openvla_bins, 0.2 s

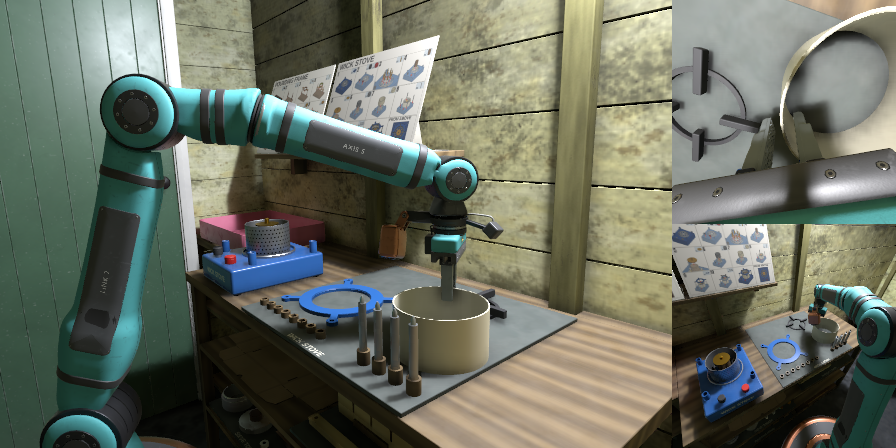R 223 134 858, 4 98 19, -42 19 -89, 24. Camera 391, -4 -98 -18

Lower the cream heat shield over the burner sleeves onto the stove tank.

128 128 127 128 128 128 0
